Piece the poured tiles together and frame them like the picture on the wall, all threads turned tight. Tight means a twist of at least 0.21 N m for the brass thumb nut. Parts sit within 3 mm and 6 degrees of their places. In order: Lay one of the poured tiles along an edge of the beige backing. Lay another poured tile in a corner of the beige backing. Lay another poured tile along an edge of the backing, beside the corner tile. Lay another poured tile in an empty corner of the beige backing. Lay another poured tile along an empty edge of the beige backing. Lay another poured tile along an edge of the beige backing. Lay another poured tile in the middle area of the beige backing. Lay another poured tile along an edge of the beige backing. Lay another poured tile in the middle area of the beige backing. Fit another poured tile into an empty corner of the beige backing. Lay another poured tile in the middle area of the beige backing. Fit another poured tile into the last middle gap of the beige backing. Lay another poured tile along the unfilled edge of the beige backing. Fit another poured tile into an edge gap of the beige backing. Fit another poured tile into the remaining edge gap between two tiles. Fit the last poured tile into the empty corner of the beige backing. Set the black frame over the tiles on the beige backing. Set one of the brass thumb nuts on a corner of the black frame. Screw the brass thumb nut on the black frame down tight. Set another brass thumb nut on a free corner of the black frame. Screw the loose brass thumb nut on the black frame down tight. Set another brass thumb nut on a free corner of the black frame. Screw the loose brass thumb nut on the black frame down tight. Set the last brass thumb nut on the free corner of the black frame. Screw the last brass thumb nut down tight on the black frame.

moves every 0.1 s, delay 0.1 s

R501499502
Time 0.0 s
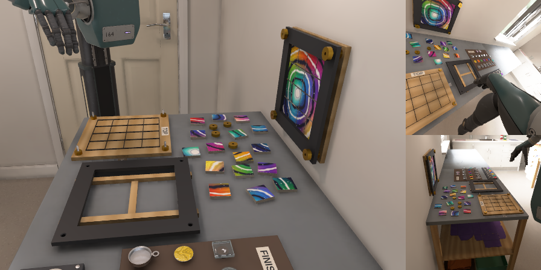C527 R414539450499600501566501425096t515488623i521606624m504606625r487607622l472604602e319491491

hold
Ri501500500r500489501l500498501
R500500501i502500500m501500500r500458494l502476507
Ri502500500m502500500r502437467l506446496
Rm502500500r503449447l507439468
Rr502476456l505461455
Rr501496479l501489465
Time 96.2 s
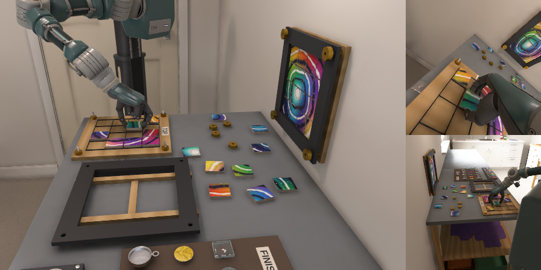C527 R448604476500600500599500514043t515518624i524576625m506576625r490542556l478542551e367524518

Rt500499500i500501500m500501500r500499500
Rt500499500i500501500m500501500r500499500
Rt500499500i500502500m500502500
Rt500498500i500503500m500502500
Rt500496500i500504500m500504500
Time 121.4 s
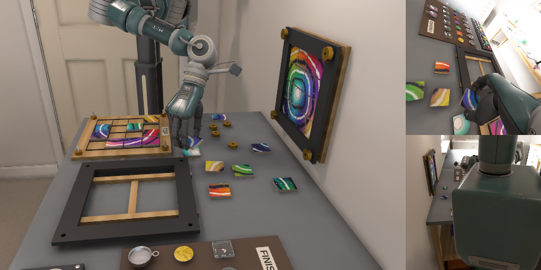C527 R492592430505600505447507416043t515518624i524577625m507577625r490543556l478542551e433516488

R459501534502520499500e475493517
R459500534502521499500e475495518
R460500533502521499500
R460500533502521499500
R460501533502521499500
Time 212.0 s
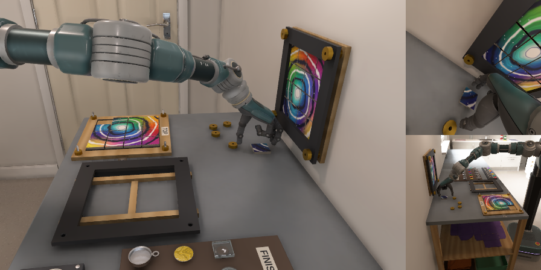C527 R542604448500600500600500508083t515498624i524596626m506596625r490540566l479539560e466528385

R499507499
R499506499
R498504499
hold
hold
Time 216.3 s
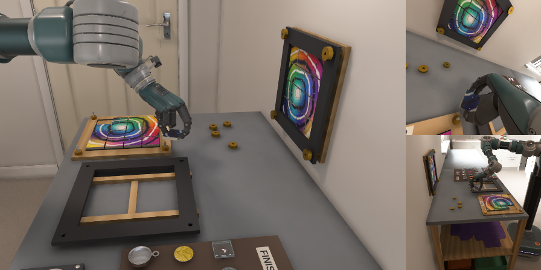C527 R482592437513599494587486452044t515515624i524574625m506574625r490542556l478542551e464519375

R496500499
hold
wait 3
R498500500
hold
R498500500
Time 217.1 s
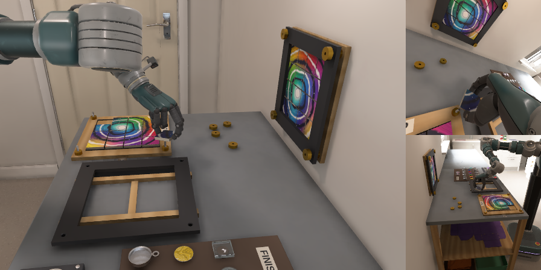C527 R479593437513599493584485448044t515515624i524574625m506574625r490542556l478542551e464521377

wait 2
B501501499
B504504496
B508510491
B513516486
B517521481
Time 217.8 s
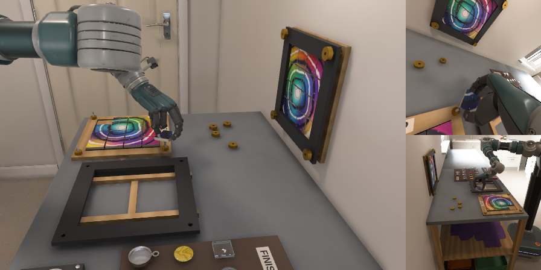C527 R478593437513599492584485448044t515515624i524574625m506574625r490542556l478542551e463521377

B522525476
B526530472
B530534468
R499499501500501500500 B534538464
B537542460
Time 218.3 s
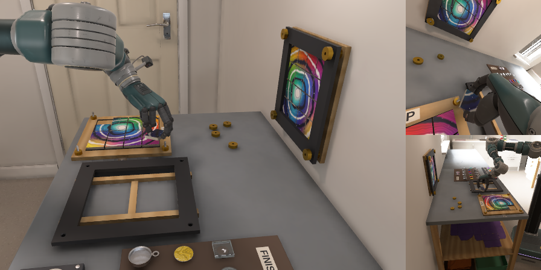C527 R471593439512599491579485441044t515515624i524574625m506574625r490542556l478542551e451521381

B541546456
R499500500 B543549454
B546551451
B548553449
B551555446
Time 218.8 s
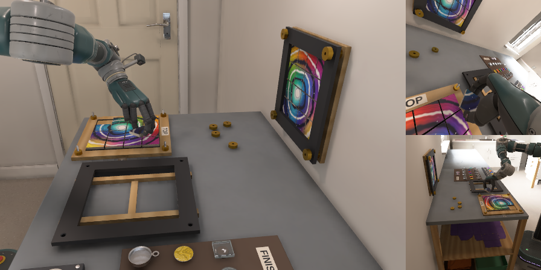C527 R459593443510599490569485429044t515515624i524574625m506574625r490542556l478542551e430521389

B552557445
B553558444
B553559444
B554559443
B553558443
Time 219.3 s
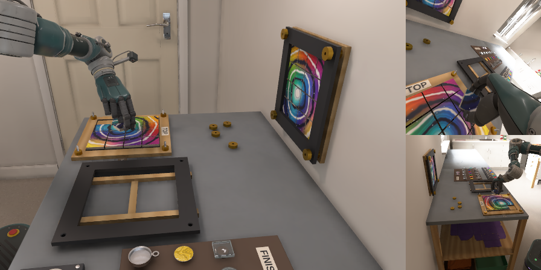C527 R446593451508599488554485417044t515515624i524574625m506574625r490542556l478542551e407521404

B553557444
B551556446
B550555448
B548553449
B546550451
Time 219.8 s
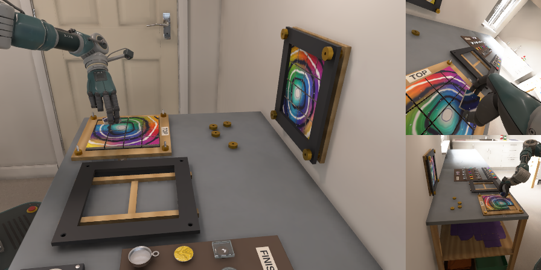C527 R434593462506599486537485408044t515515624i524574625m506574625r490542556l478542551e387521422

B542547454
B539544458
Rt502511498i499495499r500501500 B536541462
B533537465
B528533469
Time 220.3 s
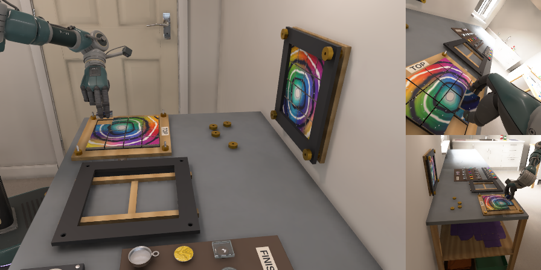C527 R426593472503599486522485404044t515515624i524574625m506574625r490542556l478542551e374521440

Rt501512499i499494499m500495499 B524528473
Rt500513499i499493499m500494499 B520523478
Rt500514498 B516518483
B511514488
Rt500512498 B506508492
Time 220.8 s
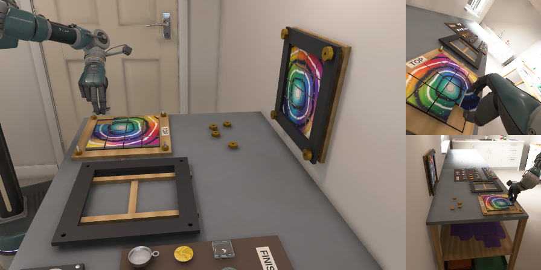C527 R423593478502599485513485402043t516516624i523574625m506574625r490543556l478542551e367521451

hold
Rt500511498i500494499m500495498
Rt500511499
hold
Rt501512499
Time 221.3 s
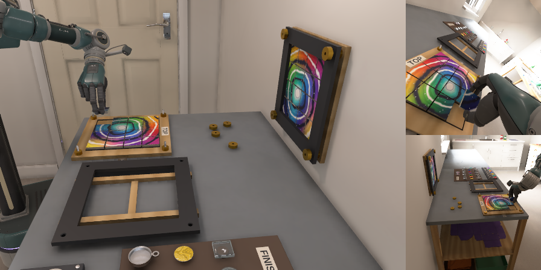C527 R422593478502599486512485402044t515516624i524574625m506574625r490543556l478542551e366521453

Rt501513498i499494499m500495499
hold
hold
R498503510500499500500
R497507518
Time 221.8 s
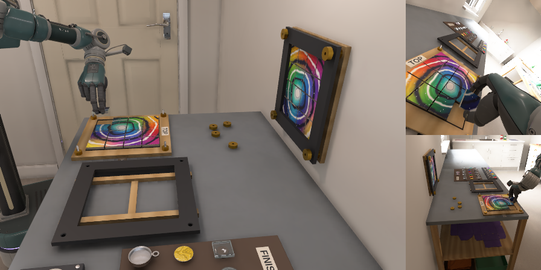C527 R422593479502599485512485402043t515516624i523574625m506575625r490543556l478542551e366521453

R497506516500499500500
hold
hold
hold
hold
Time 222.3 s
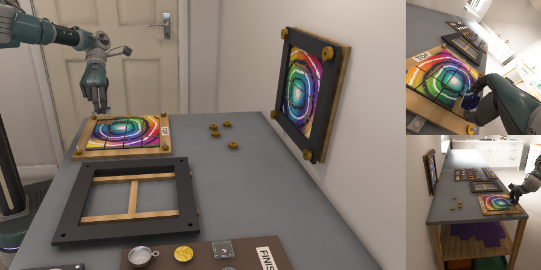C527 R421595484502599485513485402043t515516624i523574625m506575625r490543556l478542551e369524454

hold
R499500500
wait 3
R500508501500501500500t500512499
R501517501
R500520502500501500500
R499515501
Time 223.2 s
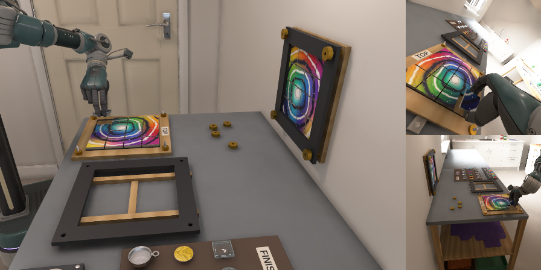C527 R422598484502599486512486402044t515516624i523574625m506575625r490543556l478542551e370525455

R499510501
R499506500t500508499i500496500m500496499
Rt500503500i500499500m500499500
R499500501t500499500i500501500m500501500
Rt500499500i500501500m500501500
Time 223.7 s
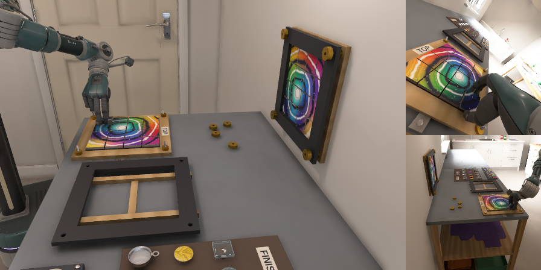C527 R422603484502599485512485402044t515515625i524574626m507575625r490543556l478542551e372527455

Rt500498500i500502500m500502500
Rt500498500i500502500m500502500
Rt500495500i500506500m500506500r500499501l500499501
Rt500497500r500498504
Rt500499500i500504500l500498505
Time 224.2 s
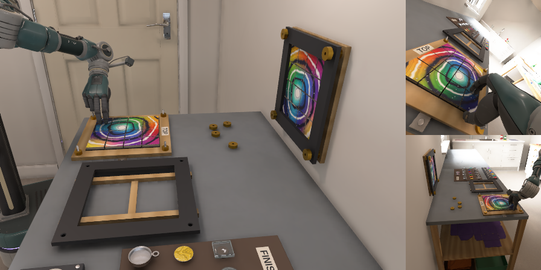C527 R422603484502599486512485402051t515512625i524578626m507579625r490543556l478542551e372527456

Rr500499507l500499504
hold
Rr500500504l501499503
Rr500500502l501499503
Rr500500502
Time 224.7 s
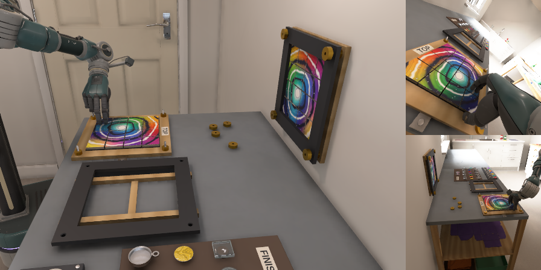C527 R422603484502599486512485402056t515511625i524582626m507582625r490541564l478540556e372527456

Rl500500502
hold
R499493499
R499480498501500500500t501505500i500497500m500497500r500500499
R504471489502500500500t500502500i500498500m500498500r500499500
R513471475502500500500t500503500
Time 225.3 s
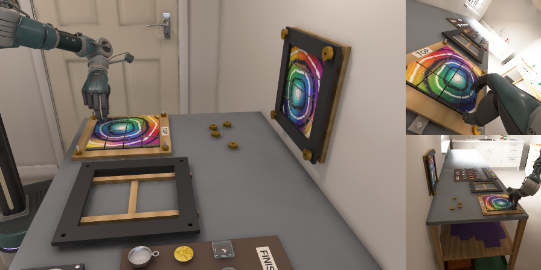C527 R422599483502599486512486402053t515513625i524580626m507581625r490541566l478539559e371526455

R521479460502500500500t500509499i500495499m500495499r500500498l501500499
R526489452503500500500t500502500i500499500m500499500r500501500l501500500
R527496448503499500500t500499500
R528499448502499500500r500500501l500500501
R528499448502499500500t500498500
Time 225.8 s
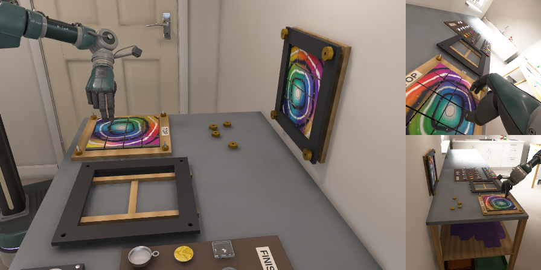C527 R434592462501600491512491401048t515516625i524578626m507579625r490541566l479539559e363518452

R528499448502500500500
R528499447502500500500
R528500448502500500500
R528500449503499499500
R527500450503499499500
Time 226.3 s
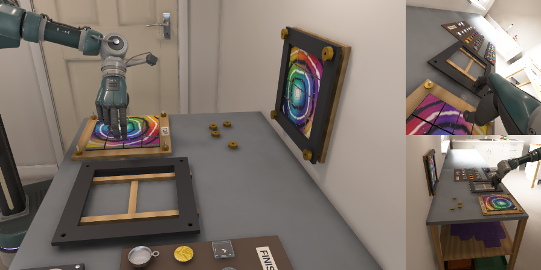C527 R449592436499600496512496401049t515515625i524579626m507579625r490540566l479539560e365519452

R523503457502500499500
R517509468502500500500
R510510482
R504506493
hold
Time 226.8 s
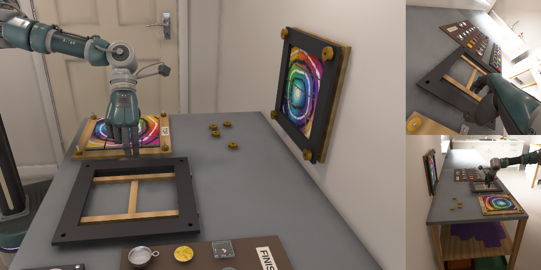C527 R459595419499600501513501401049t515515625i524579626m507579625r490540566l479539560e373527456

R498499501
hold
R498501501
R499512502
R500522504
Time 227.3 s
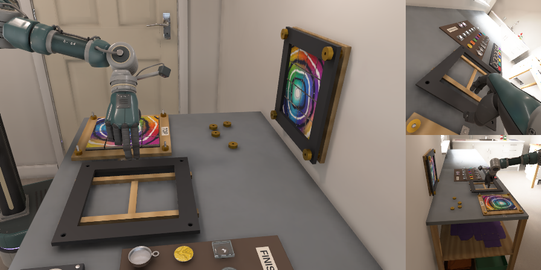C527 R459596419500600500513500401049t515515625i524579626m507579625r490540566l479539560e374528457

R500524504
R500518502
R498511500
R498507501
hold
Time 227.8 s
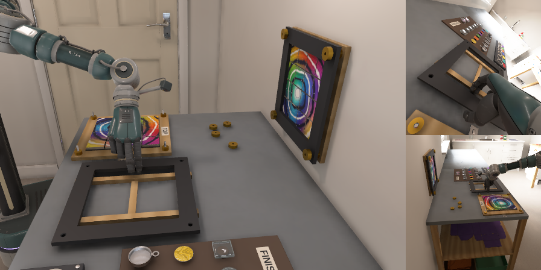C527 R460605420500600500513500401049t515515625i524579626m507579625r490540566l479539560e376531458

hold
hold
Rt500506500i500494500m500494500
Rt500512500i500488500m500489500
Rt500512500i500487500m500488500
Rt500503499i500498499m500499499
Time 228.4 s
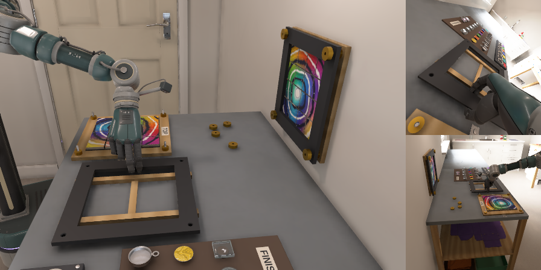C527 R460606420500600500513500401035t515522625i524571626m507572626r490540566l479539560e376532458

Rt501512497i499496498m499497498r500500498l500500498
Rt503525492i498491497m499492496r500500497
Rt503531489i498486496m499487495l501500497
Rt503529490i498485496r500500497l501501497
Rt503529490i499482495m500484495r500500497
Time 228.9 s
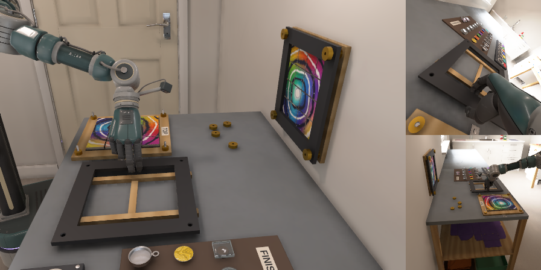C527 R460606420500600500513500401031t515525624i523571625m506571624r491540563l479539557e376532458

Rl500500498
Rr500500497l500500498
Rt503530490m499485495l500500498
hold
Rr499501498l500501498
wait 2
Rr500501499l500501499
hold
R498498501
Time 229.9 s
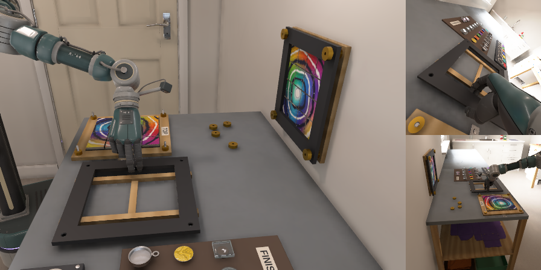C527 R460606420500600500513500401031t515524624i524570625m506570625r490542557l478541551e376532458

Rr500501499
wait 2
R498486501498499499500
R498472503496499499500
R495459512495500499500
R492455524
R489466539498500499500
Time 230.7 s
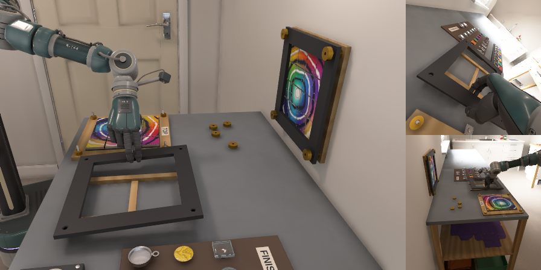C527 R459597422501600496514496401031t515524624i525570625m506571625r490542556l478541551e373527456

R486481550
R485494557499500500500
R485497558
R485500558
R484500559
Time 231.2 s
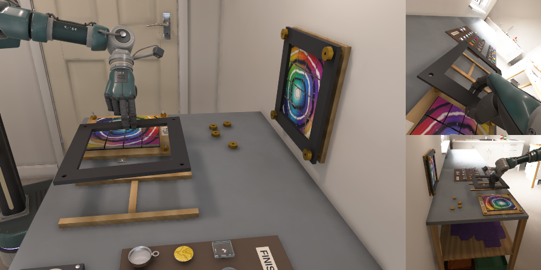C527 R453588445502600494514494401031t515524624i525570625m506571625r490542556l478541551e368522454

R484500559
R484499559
R484500558
R485500558
R485501557
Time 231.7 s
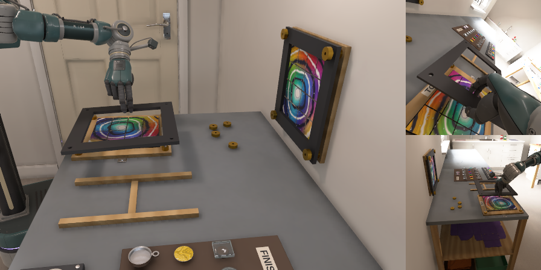C527 R444588473502600494514494401031t515524624i525570625m506571625r490542556l478541551e372526456

R486504553e522518514
R489512539
R494518523
R496516509
hold
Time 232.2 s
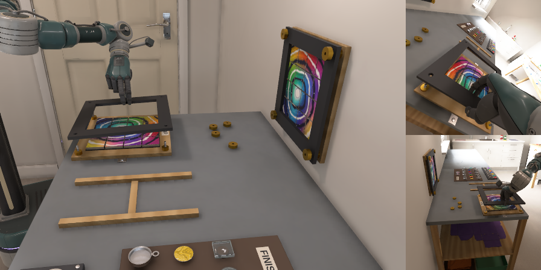C527 R439592495501600494514494401031t515524624i525570625m506571625r490542556l478541551e381534462

R498499501500500500500
hold
hold
R501503502499501502500
R503507503500502504500
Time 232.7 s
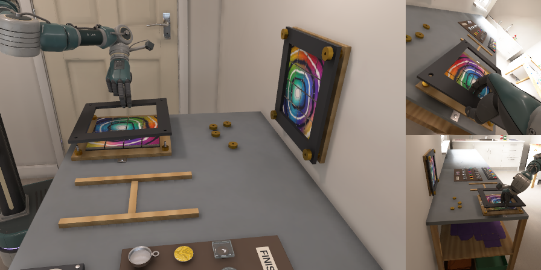C527 R438594496501600495514495401031t515524624i525570625m506571625r490542556l478541551e381534462

R502508503
R500505501499501501500
R498502500
hold
hold
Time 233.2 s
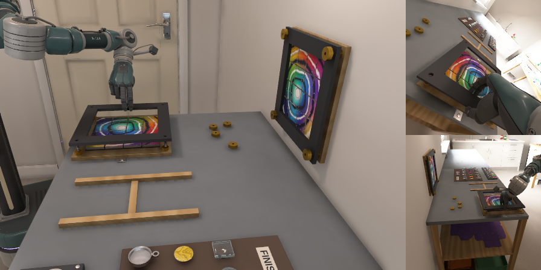C527 R439597497497600495512495401031t515524624i525570625m506571625r490542556l478541551e383537464

R499499501
hold
hold
R499500500
hold
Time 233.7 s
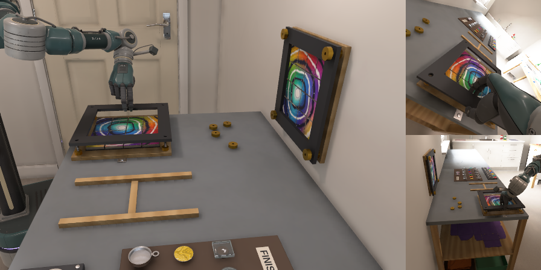C527 R439597497497600495512495401031t515524624i525570625m506571625r490542556l478541551e383537464

hold
hold
hold
R498500501
R498501500
R498503500
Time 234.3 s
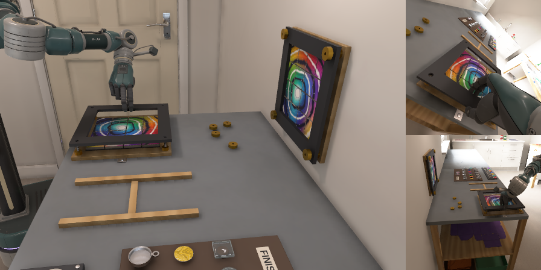C527 R439598497497600495512495401031t515524624i525570625m506571625r490542556l478541551e383537464

R498504500
R498505500
R499505500
R499505501
R499505501
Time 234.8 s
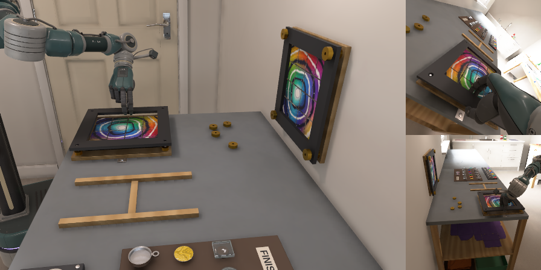C527 R439601496497600495512495401031t515524624i525570625m506571625r490542556l478541551e383537464

R498505501
R498503500t505530489i497483495m499484493r500501499
hold
hold
hold
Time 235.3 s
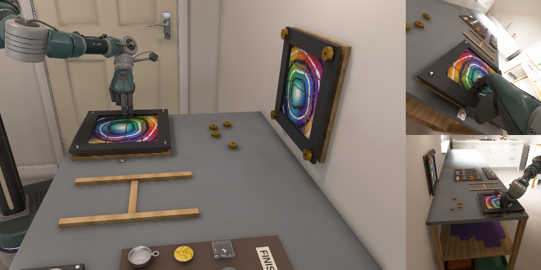C527 R439603496497600495512495401031t515525624i524570625m506571625r490543556l478541551e383538464

hold
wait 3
R498499500500500500500t502518495i499489497m500490496
Rt500503500i500498500m500498500
Rt500499500i500501500m500501500
Rt500499500i500502500m500502500
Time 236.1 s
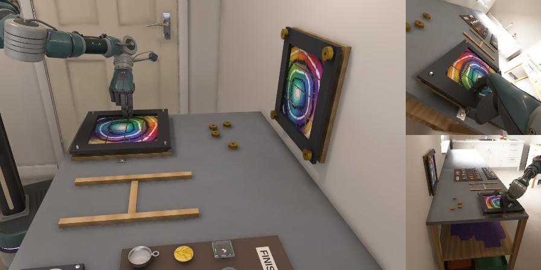C527 R439603496497600495512496401033t515523624i524571625m506571626r490543556l478541551e383538464

R499499501t500499500i500502500m500502500
Rt500498500i500503500m500502500
Rt500492500i500507500m500507500r500498502l500499502
Rm500506500r500499504l501497503
Ri500504500r500498507l500498505
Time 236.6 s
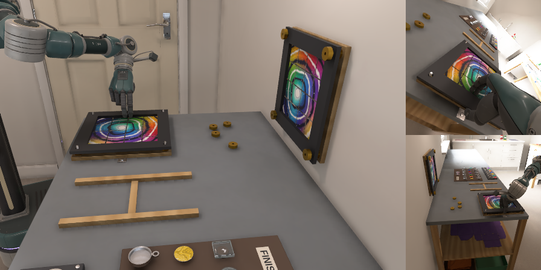C527 R439603496497600495512495401044t515518624i524577625m506577626r490542557l478541552e383538464

Rt500498500l500499503
Rr500500504l500500502
Rr500500502l501500502
Rr500500502
hold
Rr500500502l500500502
R499498500
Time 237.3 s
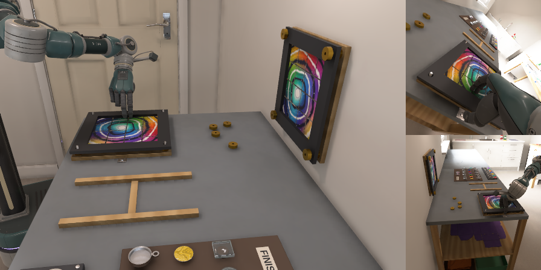C527 R439603496497600495512495401050t515514624i524579625m506579626r490541565l479539558e383538464

R499490500r500499501
R498479500l500500501
R498472501
R499471501
R499480501
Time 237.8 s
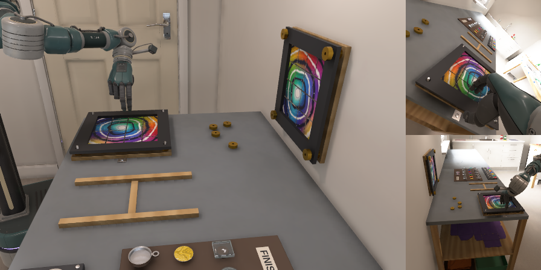C527 R439595496497600495512495401050t515514624i524579625m506579626r490540566l479539560e382536463

R499490500
hold
hold
hold
B501500499
B504503494
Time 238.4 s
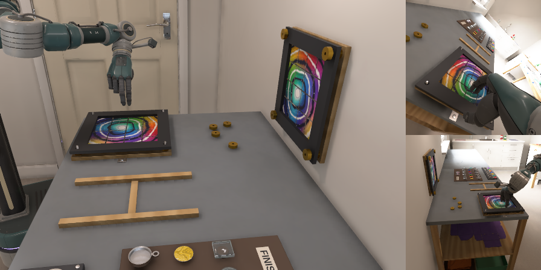C527 R439591496497600495512495401050t515514624i524579625m506579626r490540566l479539560e382535463

B509507487
B515511478
B521515469
B527519461
B533523453
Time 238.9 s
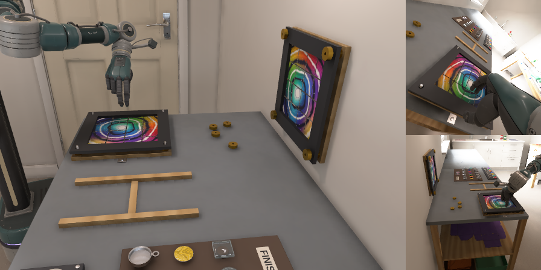C527 R438591494497600495505495400050t515514624i524579625m506579626r490540566l479539560e380535464

B538526447
B543528440
B547531434
B551533428
B555535423
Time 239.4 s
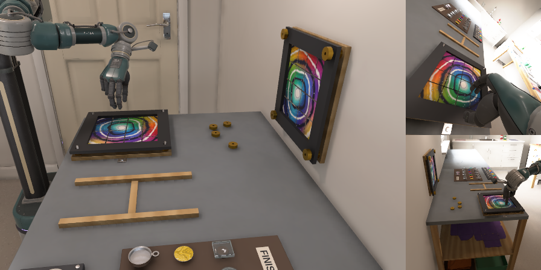C527 R435591488496600496485495401050t515514624i524579625m506579626r490540566l479539560e373535470

B558537419
B561538415
B562539412
B564540410
B564541410
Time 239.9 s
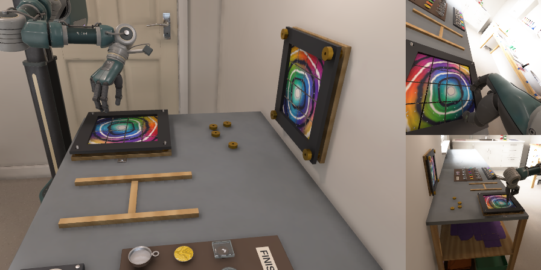C527 R428591481495600497457495410050t515514624i524579625m506579626r490540566l479539560e364535481

B565541410
B564540411
B563539411
B562539414
B560538417
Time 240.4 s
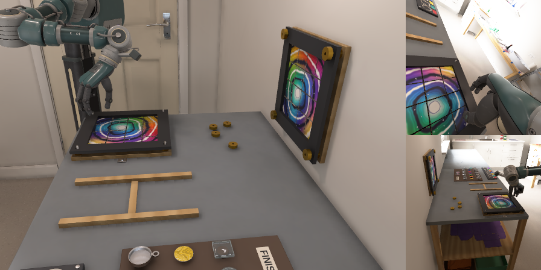C527 R419591475494600499432495427050t515514624i524579625m506579626r490540566l479539560e358535496

B557537421
B553534425
B549532430
B545529436
B540527442
